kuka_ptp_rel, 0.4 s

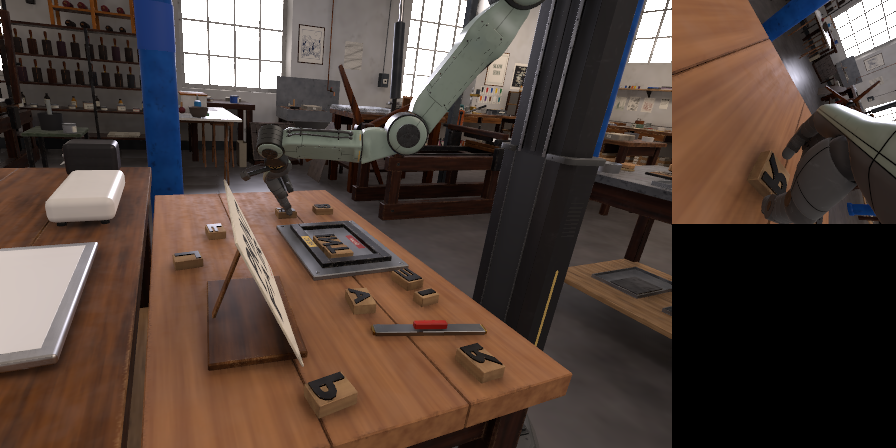R joints 16 26 63 -44 -93 60, 550 -285 33, -40 -6 -91, 10 -99 2, 36, tips 20 18 149, 19 94 150, 8 52 90, -13 48 79. Torso joints 788. Base. Camera 737 877 403, -28 -90 -34, -96 27 8

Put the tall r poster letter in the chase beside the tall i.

PTP_REL {A1 0.14, A2 -0.19, A3 -0.44, A4 0.01, A5 0.54, A6 0.32}
GRIP(25.1)
SET_thumb({thumb_x 0.1, thumb_y 5.7, thumb_z 0.0})
SET_index({index_x 0.1, index_y -6.9, index_z 0.0})
